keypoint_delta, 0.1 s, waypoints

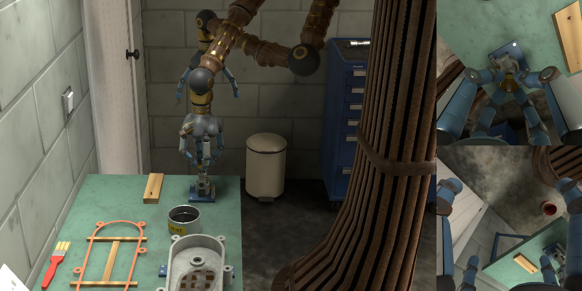R -42 768 1985, 0 100 0, 4 0 -100, 195, tips 0 -110 179, 109 0 179, 0 109 179, -109 0 179. L -54 866 1619, 0 100 -1, -96 0 -27, 28, tips 0 24 179, 24 0 179, 0 -23 179, -24 0 179. Camera 995, 0 45 90, 100 0 0

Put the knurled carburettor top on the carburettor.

R500500500500500501500500501 L499512499513501504486501497t500490495i484500492m500515493r515501492
